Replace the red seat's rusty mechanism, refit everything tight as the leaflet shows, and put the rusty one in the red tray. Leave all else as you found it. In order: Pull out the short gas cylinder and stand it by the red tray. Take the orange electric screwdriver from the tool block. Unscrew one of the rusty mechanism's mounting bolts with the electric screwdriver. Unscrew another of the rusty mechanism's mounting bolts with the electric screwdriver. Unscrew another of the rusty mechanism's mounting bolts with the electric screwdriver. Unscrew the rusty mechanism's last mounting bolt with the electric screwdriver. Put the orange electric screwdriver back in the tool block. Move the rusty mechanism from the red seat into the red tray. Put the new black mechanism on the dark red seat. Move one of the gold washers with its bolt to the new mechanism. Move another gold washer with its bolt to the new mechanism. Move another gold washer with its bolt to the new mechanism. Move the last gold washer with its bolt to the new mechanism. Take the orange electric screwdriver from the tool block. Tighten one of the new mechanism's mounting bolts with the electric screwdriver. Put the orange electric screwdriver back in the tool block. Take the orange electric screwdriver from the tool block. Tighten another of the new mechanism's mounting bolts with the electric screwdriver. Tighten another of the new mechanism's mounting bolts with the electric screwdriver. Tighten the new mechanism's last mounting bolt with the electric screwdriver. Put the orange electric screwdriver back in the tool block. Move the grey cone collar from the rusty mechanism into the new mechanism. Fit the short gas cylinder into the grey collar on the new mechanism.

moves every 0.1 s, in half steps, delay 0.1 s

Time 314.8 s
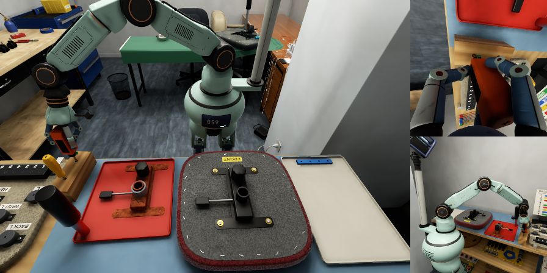C544 R375630380492595471467470410036t500480644i531504645m482519645e449528430

Rt498511495m530485481
Rt498511495
Rt499509496i468493486m524488487
Rt500503499i489498497m509496497
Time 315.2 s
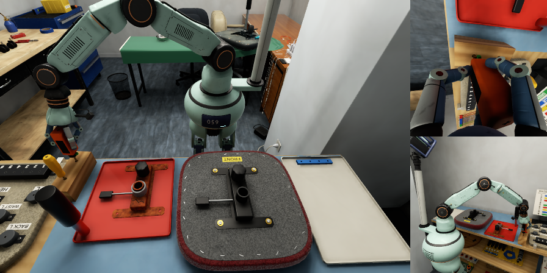C544 R375630380492595471467470410036t500480644i530504645m481519645e449529430

R502502501t500499500i501501500m499500500
Rt500497500i502502500m497502500
Rt500495500i503502500m496502500
Rt500479502i511513501m484505501
